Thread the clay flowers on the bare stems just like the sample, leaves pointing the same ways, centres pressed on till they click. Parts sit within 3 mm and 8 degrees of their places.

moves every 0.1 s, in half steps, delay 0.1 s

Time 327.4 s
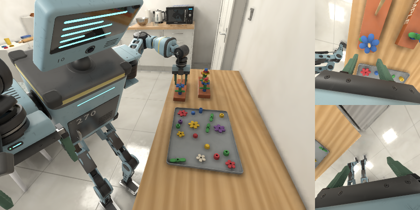C535 R441573293501600500436500423110e364519296 L532629482500600500599500485055e472565530

L489520393500490500500e576516484
L489520393500490500500e585526478
L491520395498490501500
L491522395498492501500
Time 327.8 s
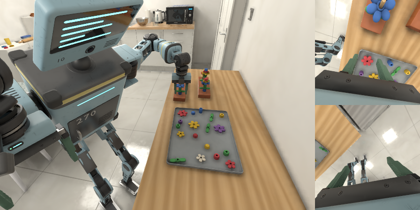C535 R441573293501600500436500423110e364519296 L530634460500600500600500492055e490569525

L489520395500492500500
L489520395500490500500
L490520393500490500500
L490520393500490500500
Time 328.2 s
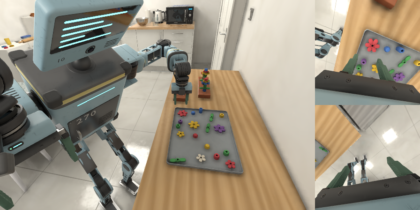C535 R441573293501600500436500423110e364519296 L528638437500600501600500499055e511578512

L490520393498490501500
L491522397498490501500
L490526399500492500500e565542400
L489530404500492500500
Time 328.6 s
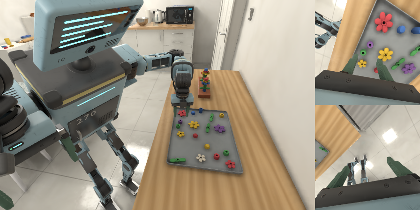C535 R441573293501600500436500423110e364519296 L525643415499600500600501506055e528589491

L493534427499492498500
L496536453500494500500
L499524480
hold
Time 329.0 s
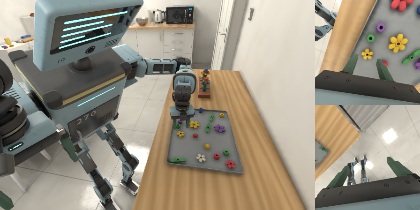C535 R441573293501600500436500423110e364519296 L524650403500600501600500510055e533594480

hold
hold
hold
L500532500500502500500
L499558498500506500500
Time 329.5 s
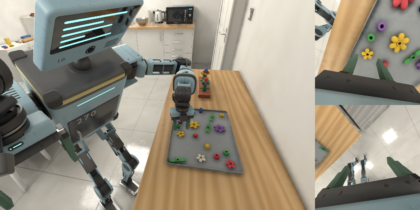C535 R441573293501600500436500423110e364519296 L524652403500600500600500509055e533595480

L500556500500506500500
L500532500
L500514500
hold
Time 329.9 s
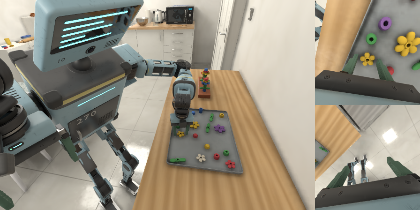C535 R441573293501600500436500423110e364519296 L524660403500600500600500507055e532598479

L500500500
L500500500500500500483
hold
hold
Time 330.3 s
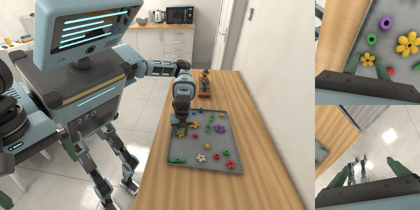C535 R441573293501600500436500423110e364519296 L524660403500600500600500507040e532598479

hold
hold
L500500500500500500496
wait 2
L499466504500500500508
L502434514
L502422541
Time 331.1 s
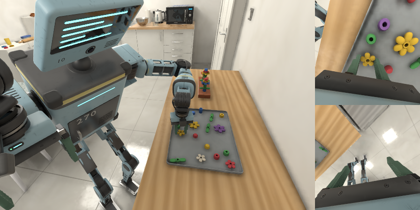C535 R441573293501600500436500423110e364519296 L525654404500600500600500507040e532596481

L506428569500498500500
L507442591
L508456601
L507468606
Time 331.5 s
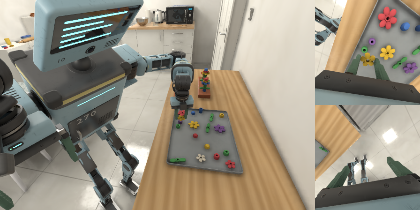C535 R441573293501600500436500423110e364519296 L526641422500600500600500508040e523585499

L508470608
L510470607500498500500
L510470607e400456576
L510472607e397462564
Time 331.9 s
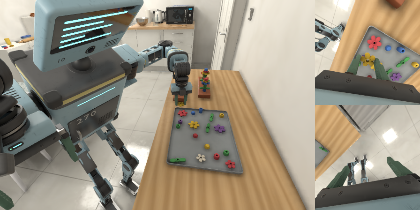C535 R441573293501600500436500423110e364519296 L528634445500600500600500508040e503574518

L510472607e398468552
L510470607
L509470605500498500500
L510470607
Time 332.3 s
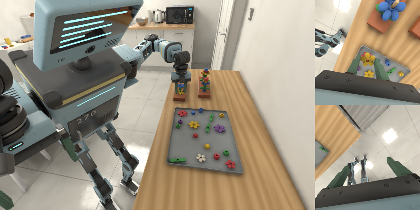C535 R441573293501600500436500423110e364519296 L530628468500600499600500509040e482567528

L510470609e420486517
L510470607e431494512
L509472603502498499500e444494506
L508476585e460496504
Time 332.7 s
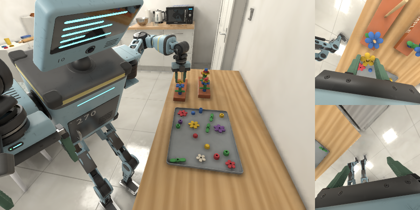C535 R441573293501600500436500423110e364519296 L532622491500600499599500510040e466565531

L506482563
L502492532
hold
hold
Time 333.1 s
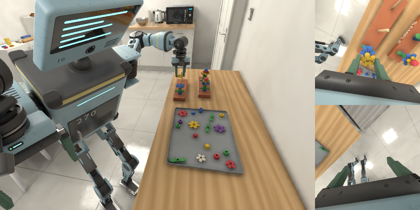C535 R441573293501600500436500423110e364519296 L533619499500600500599500510040e462565531

hold
hold
L503512495500500500509
L504524493500502500500
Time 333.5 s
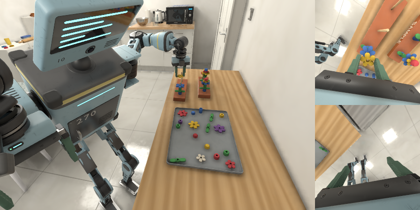C535 R441573293501600500436500423110e364519296 L533620499500600500599500510040e463565531

L502534493
L501536496
L499534498
L500532500
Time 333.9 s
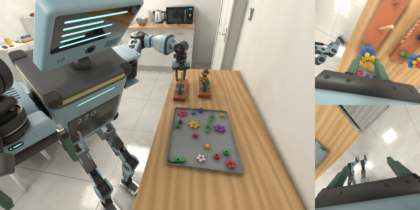C535 R441573293501600500436500423110e364519296 L533627498500600500600500509041e464565531

L500532500e502510501
L500530500
L502522499
L500512500500500500510
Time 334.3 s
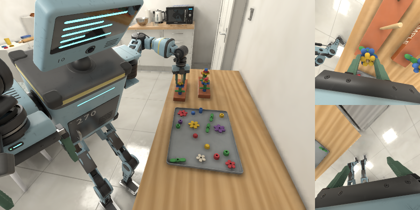C535 R441573293501600500436500423110e364519296 L533633498500600500600500509041e465567531

hold
L500502500
hold
hold
hold
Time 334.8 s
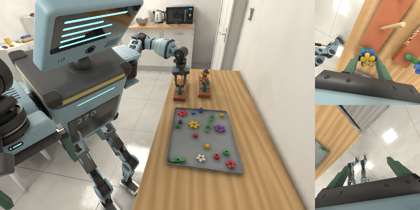C535 R441573293501600500436500423110e364519296 L533634498500600500600500509051e465567531

L502476485500498500500
L503458464500496500489
L507472432500494500500
L511496406500494500500e564510491
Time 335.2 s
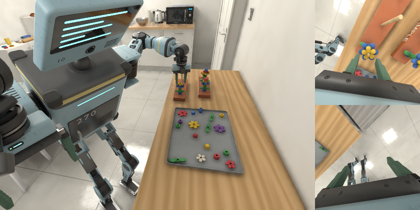C535 R441573293501600500436500423110e364519296 L534629490500600500599499512040e469566531

L512512396501494502500e579518487
L513518393500492500500e589522479
L511520392500492500500
L511518392498494501500
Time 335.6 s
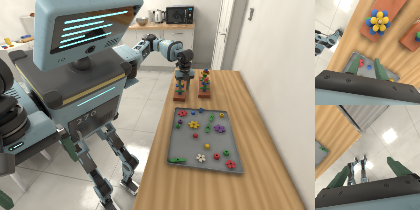C535 R441573293501600500436500423110e364519296 L537632467500600501598500517040e487570526

L511520394498494501500
L512520396500492500500
L511520394500492500500
L511520392500494500500
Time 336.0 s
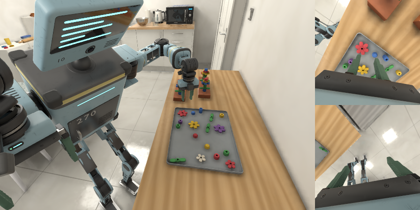C535 R441573293501600500436500423110e364519296 L539636444500600500597500522040e508576515

L512520396500494500500
L514520395499492498500
L513520393498492499500
L511520394498494501500e561532408
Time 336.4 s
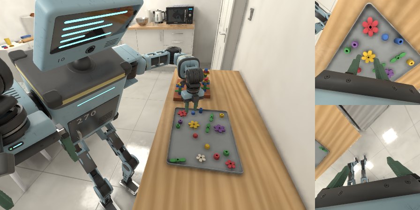C535 R441573293501600500436500423110e364519296 L541641422500600500596500528040e525585497

L512524396500494500500
L511528402500494500500
L507536426500494500500
L504536453499494498500
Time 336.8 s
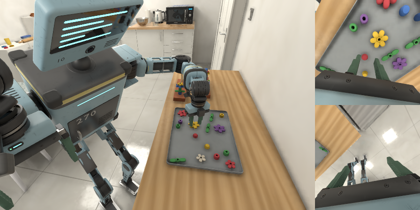C535 R441573293501600500436500423110e364519296 L544648400500600501595500532040e534592478

L503524481
L501508496
hold
hold
hold
